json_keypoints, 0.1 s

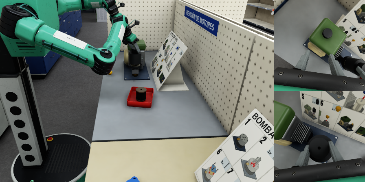R 607 118 194, 43 30 -85, 57 -82 -1, 50. L 532 338 266, 42 9 -90, 45 -88 13, 52. Base. Camera 526 -1236 614, 6 88 -47, 100 -7 1
{"right": {"points": [556.0, 81.7, 296.3, 587.3, 146.7, 194.2, 627.2, 88.9, 193.8]}, "left": {"points": [481.3, 327.5, 374.7, 548.3, 306.2, 271.0, 515.9, 369.5, 261.9]}, "base": [0.0, 0.0, 0.000]}

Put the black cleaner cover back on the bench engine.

{"right": {"points": [555.4, 82.0, 295.3, 589.6, 142.8, 193.1, 623.8, 93.2, 192.7]}, "left": {"points": [481.2, 327.8, 374.6, 548.2, 306.5, 271.0, 515.7, 369.8, 261.8]}}
